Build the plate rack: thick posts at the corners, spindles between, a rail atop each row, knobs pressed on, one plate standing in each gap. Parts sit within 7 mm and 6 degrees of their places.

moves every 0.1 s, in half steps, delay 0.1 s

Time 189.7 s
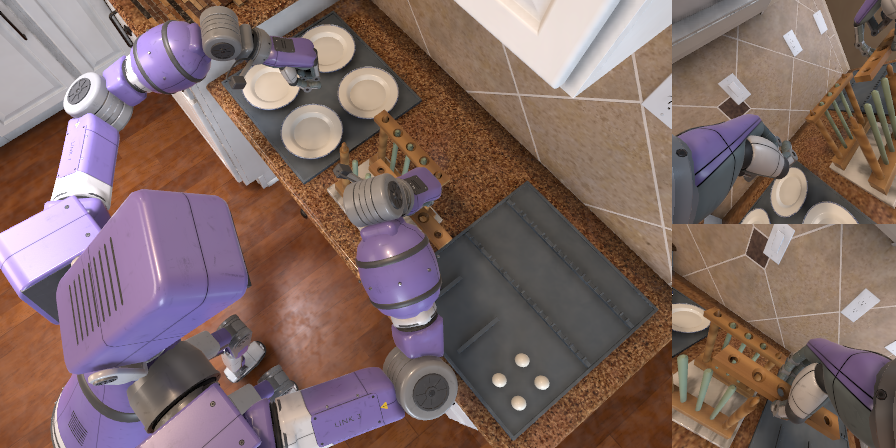C570 R524703336500600500579500561026t515527624i524568625m507568625r489543556e525688256 L477703401519598504404519478000t535435602i521458563m506460564r490462559e377685379

R435508564e476474562
R448512556e474488555
R464512542
R477510528
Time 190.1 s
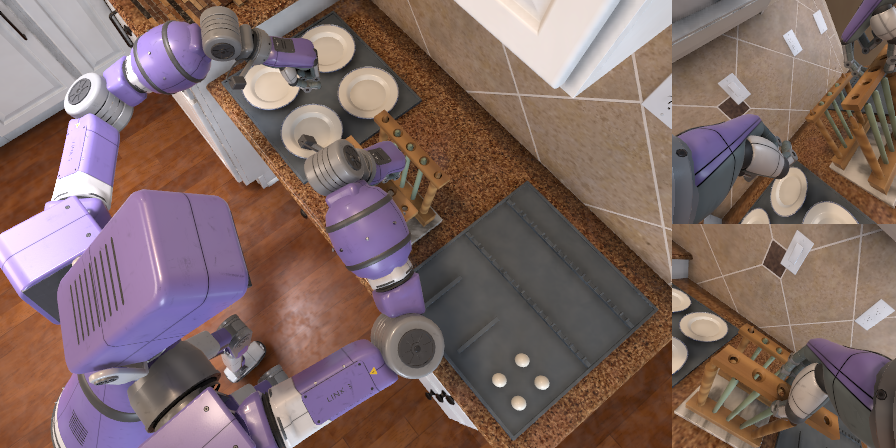C570 R511705349500600500579500561026t515527624i524568625m507568625r489543556e520683269 L477703401519598504404519478000t535435602i521458563m506460564r490462559e377685379

R489504513
hold
hold
hold
hold
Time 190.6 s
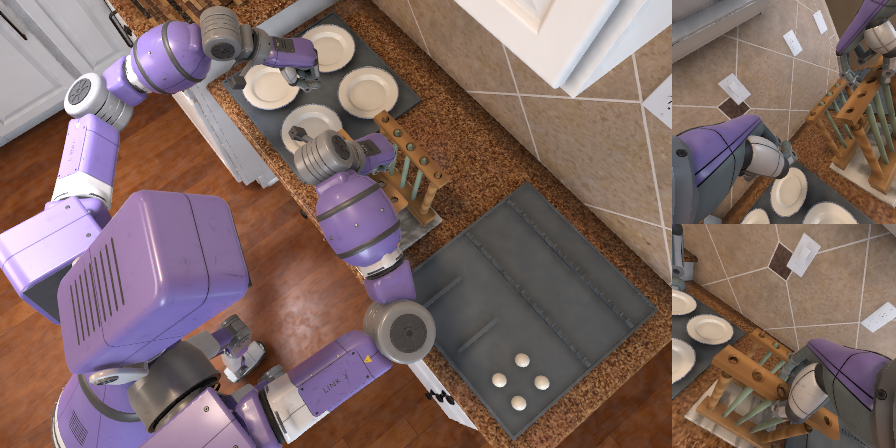C570 R508706353500600500579500561026t515527624i524568625m507568625r489543556e518684273 L477703401519598504404519478000t535435602i521458563m506460564r490462559e377685379

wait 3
R502500501
R504502501502502501500
R502506501
R500512500
R499516497
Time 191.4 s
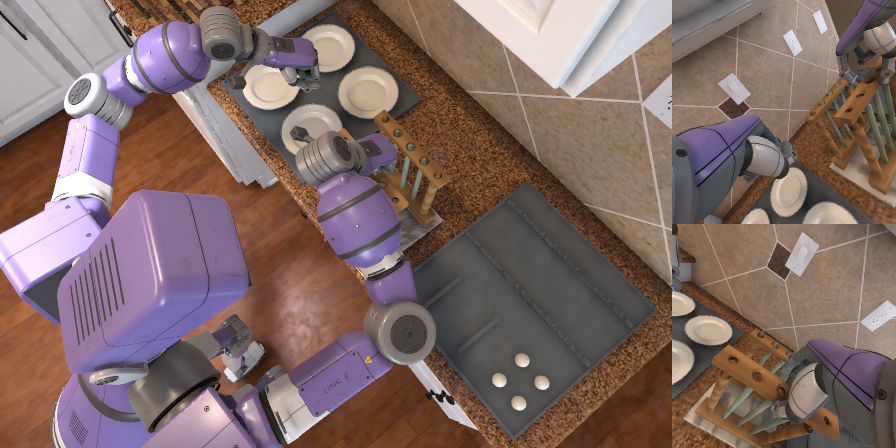C570 R508707353500600501580500560026t515527624i524568625m507568625r489543556e518684272 L477703401519598504404519478000t535435602i521458563m506460564r490462559e377685379

R499520496
R499524496500498500500
R501526498
R501526498
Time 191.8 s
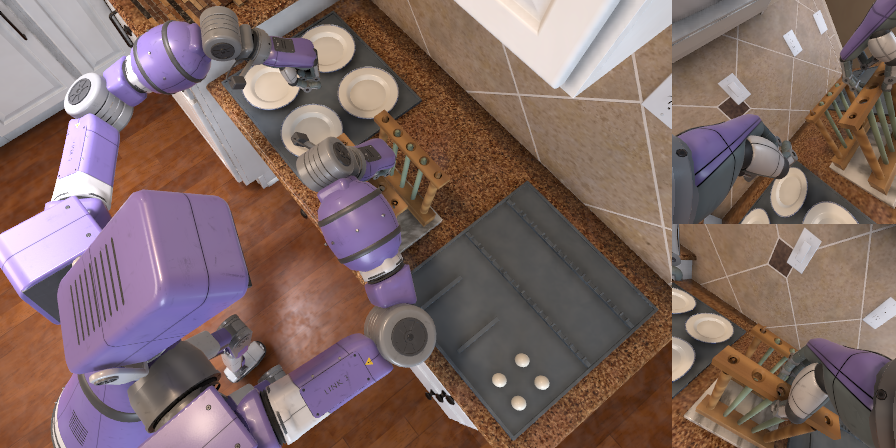C570 R508711352500600501579499561026t516527624i524568625m507568625r489543556e518687271 L477703401519598504404519478000t535435602i521458563m506460564r490462559e377685379

R500520500
R500510500
hold
hold
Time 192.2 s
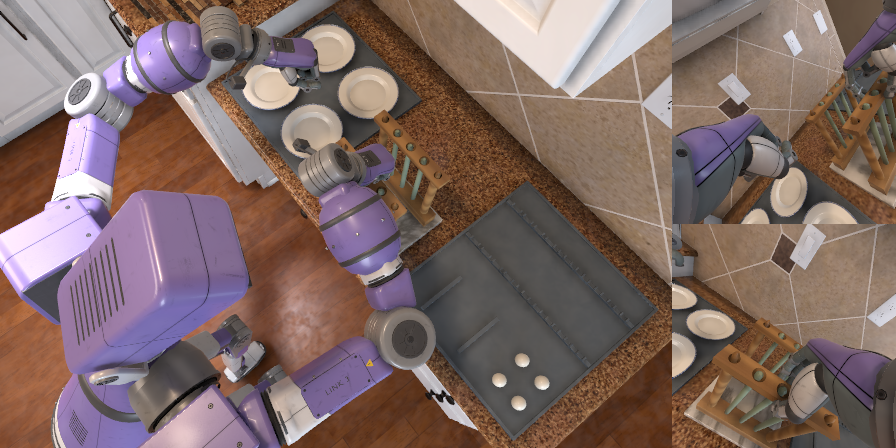C570 R508715352500600501579500561026t516527624i524568625m507568625r489543556e518689270 L477703401519598504404519478000t535435602i521458563m506460564r490462559e377685379

R500502500
Rt500507498i499496499m499496499
Rt500502500i500499500m500499500
Rt500499500i500501500m500501500
Rt500499500i500501500
Rt500498500i500502500m500502500
Rt500498500i500503500m500503500
Rt500498500
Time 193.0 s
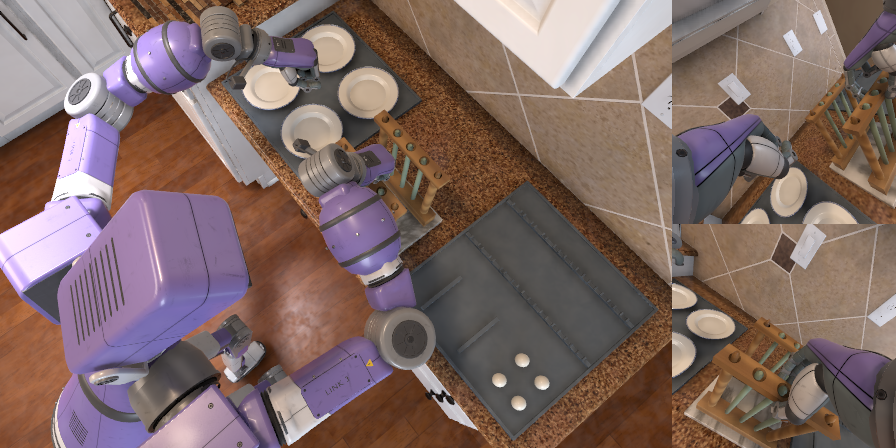C570 R508715352500600501579500561030t515525624i524570625m506570625r489543556e518689270 L477703401519598504404519478000t535435602i521458563m506460564r490462559e377685379

Rt500497500i500501500m500501500r500499503
R500496500r501498506
R500484500r501497507
R503470497r500498506
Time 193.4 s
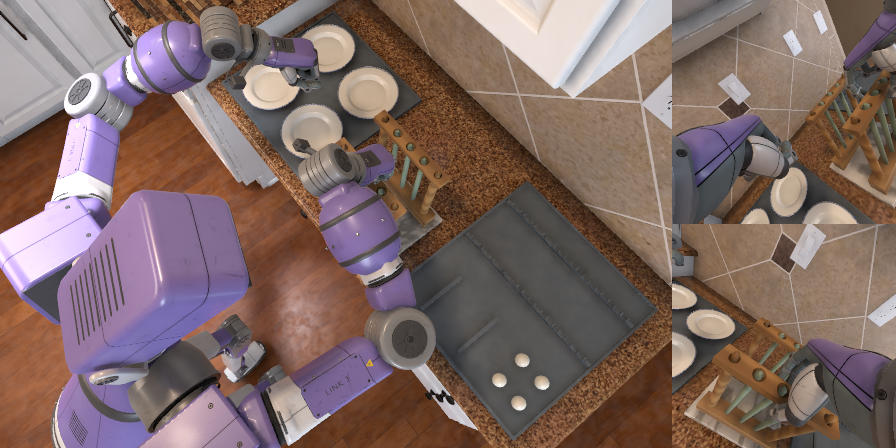C570 R508714352500600501579500561034t515522624i524572625m506572625r490541560e518689270 L477703401519598504404519478000t535435602i521458563m506460564r490462559e377685379

R521464484500498500500t500499500m500501500r500499504
R543466469r500500503
R568480452500498500500e532488439
R581494440500496500500
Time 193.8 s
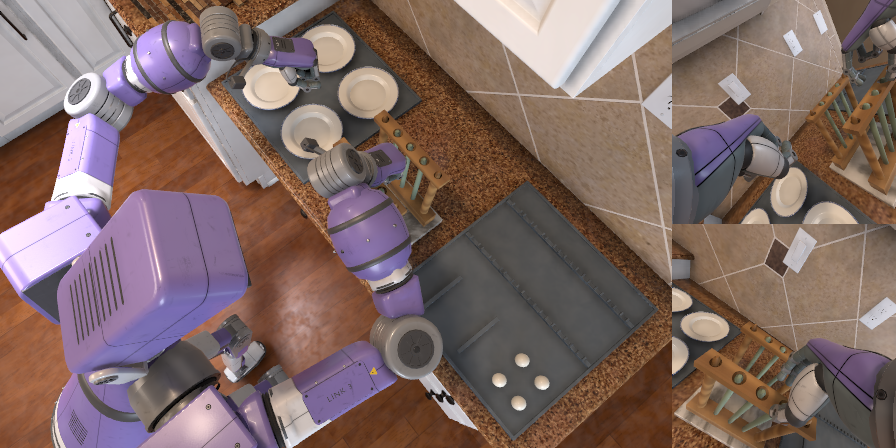C570 R514707348500600501579500562036t515522624i524572625m507573625r490540565e520686267 L477703401519598504404519478000t535435602i521458563m506460564r490462559e377685379

R589500434500496500500
R590500432500496500500
R592500433498496499500
R587504433498496499500t500499500i500501500m500501500
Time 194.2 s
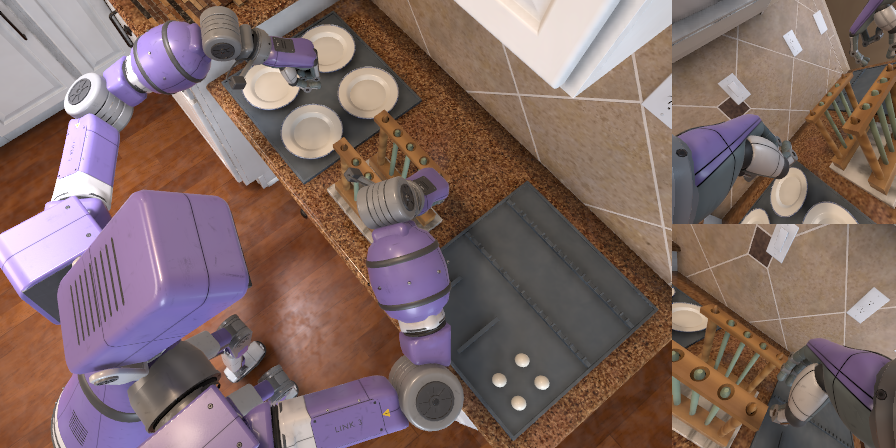C570 R533707334500600501577499564036t515521624i524572625m507573625r490540566e527687250 L477703401519598504404519478000t535435602i521458563m506460564r490462559e377685379

R585516433500496500500e510502419
R579526433500496500500
R577542432
R570552436500496500500
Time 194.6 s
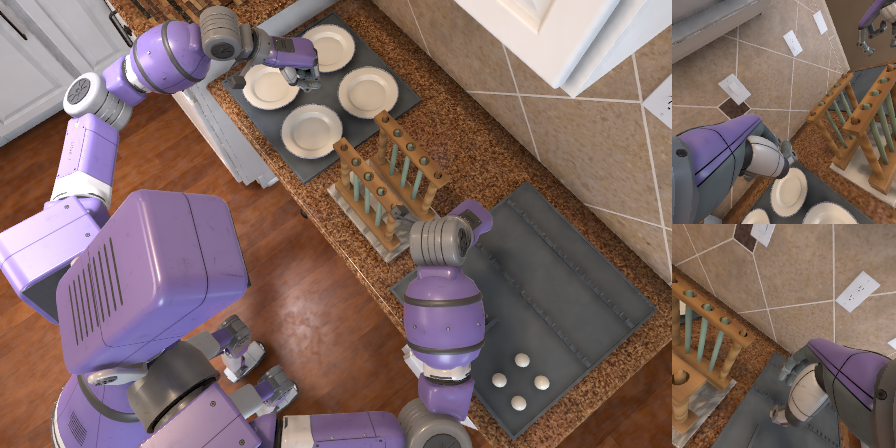C570 R550711319500600501575500566037t515521624i524573625m507574625r490540566e529688233 L477703401519598504404519478000t535435602i521458563m506460564r490462559e377685379

R567556437
R566560434500496500500
R566562434
R566562434500496500500
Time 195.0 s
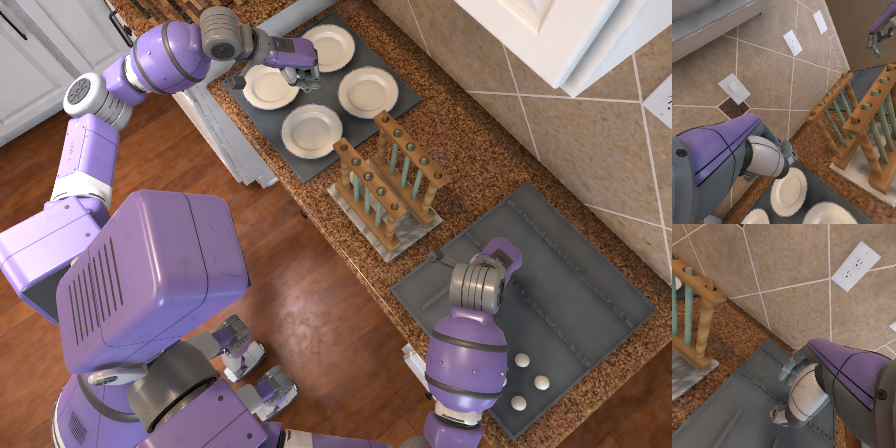C570 R565723306500600500573500569037t515521624i524573625m507574625r490540566e528692219 L477703401519598504404519478000t535435602i521458563m506460564r490462559e377685379

R566564434e489504454
R564564434501496498500
R563564431501496498500
R556566433500496500500
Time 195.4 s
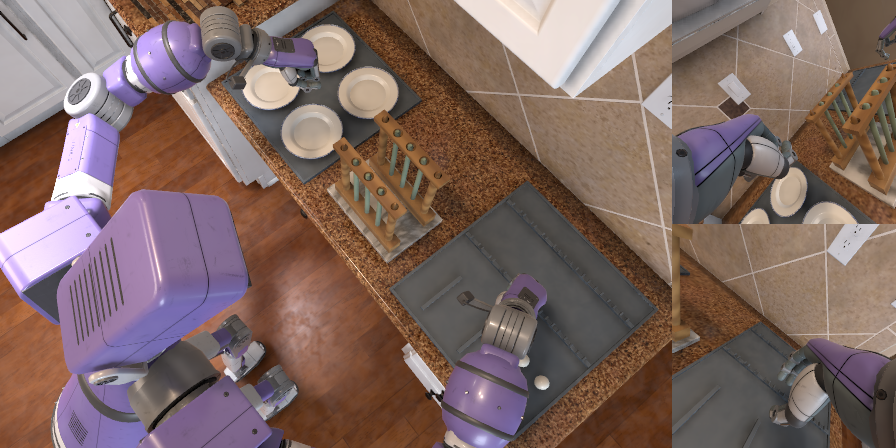C570 R578737292500600501571500571037t515521624i524573625m507574625r490540566e525693209 L477703401519598504404519478000t535435602i521458563m506460564r490462559e377685379

R551572429
R542572430498496499500
R537574426
R534574427500496500500
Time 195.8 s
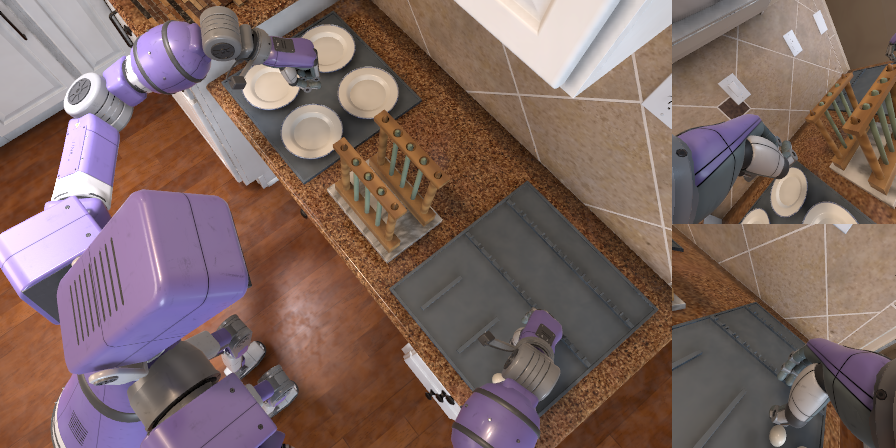C570 R589752277500600500569500573037t515521624i524573625m507574625r490540566e523696204 L477703401519598504404519478000t535435602i521458563m506460564r490462559e377685379

R527560442
R521544459
R510524478
hold
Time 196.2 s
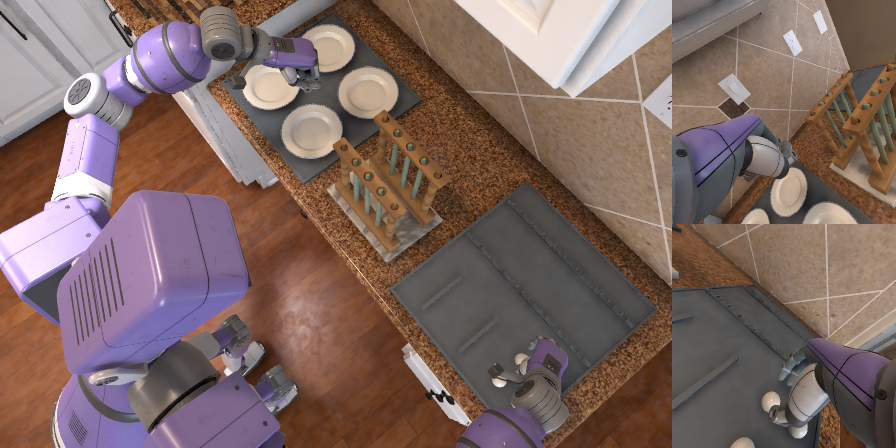C570 R594763265499600500568500574037t515521624i524573625m507574625r490540566e521700203 L477703401519598504404519478000t535435602i521458563m506460564r490462559e377685379

hold
hold
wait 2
R500508500500498500500
R500518500
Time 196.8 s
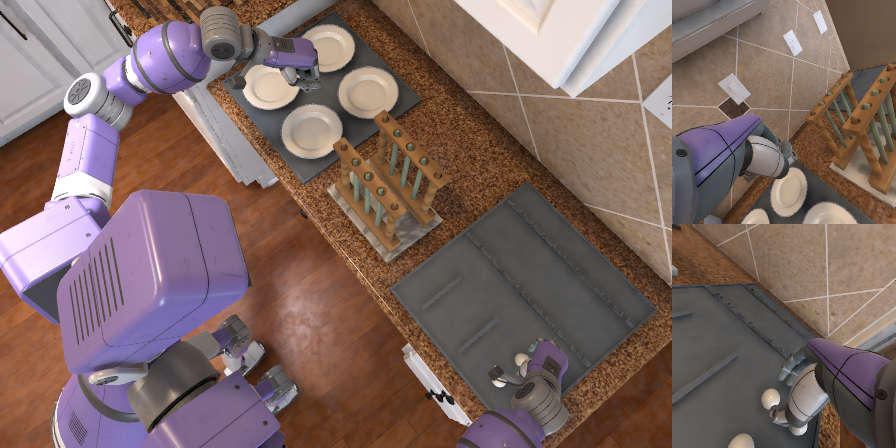C570 R594764265500600500568500574037t515521624i524573625m507574625r490540566e521700203 L477703401519598504404519478000t535435602i521458563m506460564r490462559e377685379

R499530502
R499536502
R499534502499500497500
R500524500
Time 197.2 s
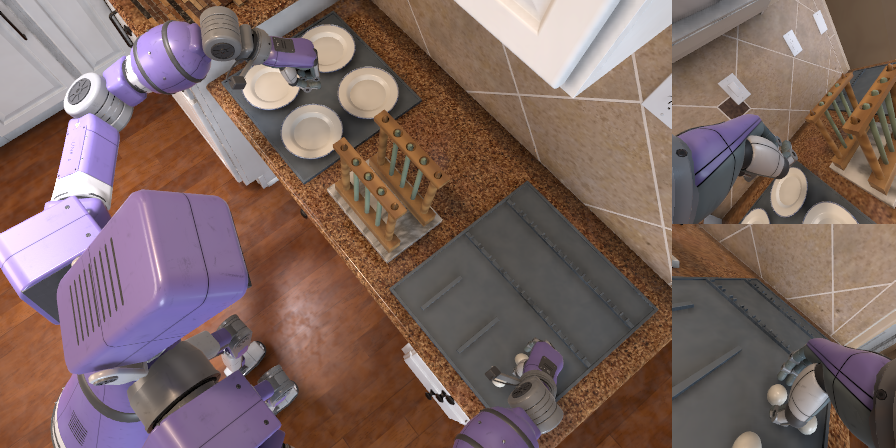C570 R594770265500600500567500574037t515521624i524573625m507574625r490540566e521703204 L477703401519598504404519478000t535435602i521458563m506460564r490462559e377685379

R500512500
R500504500
hold
Rt500502500i500497500m500498500
Rt500505500i500495500m500495500
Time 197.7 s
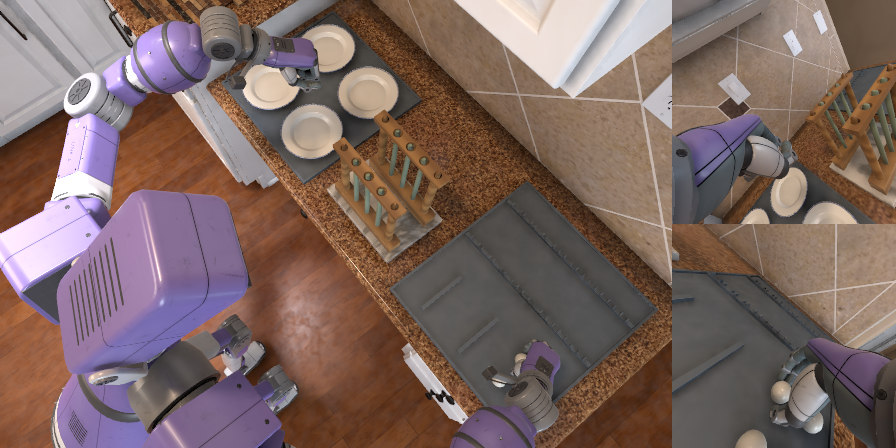C570 R594772265501600500567500574037t515521624i524573625m507574625r490540566e521704205 L477703401519598504404519478000t535435602i521458563m506460564r490462559e377685379

hold
Rt500504500i500495500m500495500
Rt500503500i500495500m500495500
Rt500503500i500495500m500495500
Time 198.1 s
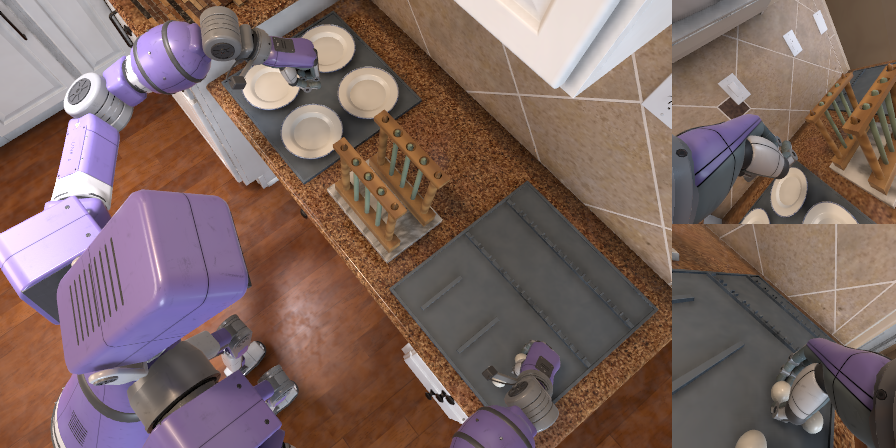C570 R594772265501600500567500574027t515526624i524567625m507568625r490540566e521704205 L477703401519598504404519478000t535435602i521458563m506460564r490462559e377685379

Rt500499500i499500500m500495500
Rm500498500
Rt500505499i499497499
Rt501510498i500494499m500498499r500500498
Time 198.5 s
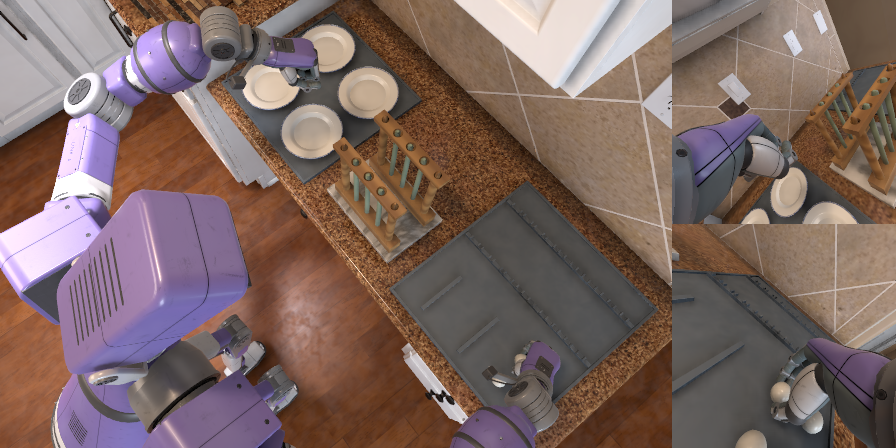C570 R594772265501600500567500574025t515525624i523566625m507564625r490540566e521704205 L477703401519598504404519478000t535435602i521458563m506460564r490462559e377685379

R500498500t500508499i500496499m500499499r500500497
R500486500t501507499i500496499m500498499
R499472502t501507499i499495499r500500497
R496450511500498500500t501508499i499494499m499496499r500500497e506474489
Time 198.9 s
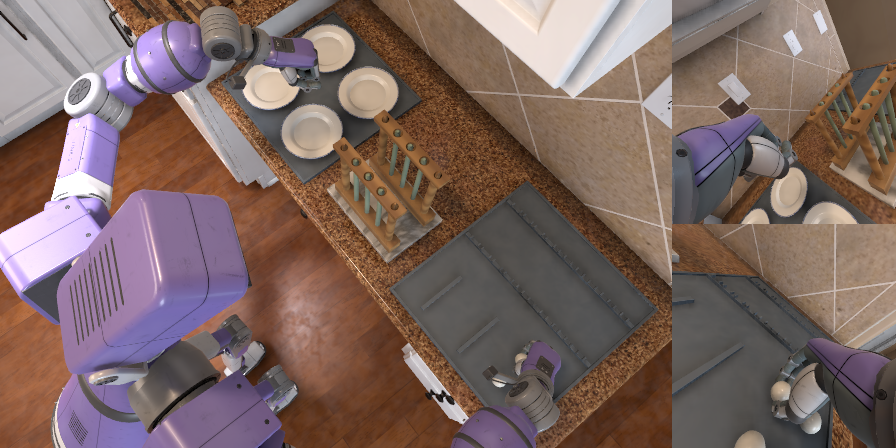C570 R594771265501600500567500574022t515527624i524565625m507564625r490540563e521704205 L477703401519598504404519478000t535435602i521458563m506460564r490462559e377685379

R489434524t501508498e508468490
R482420545500496500500t501509498r500500497
R475416559499494502500
R471412568499492502500i499494498r500501497
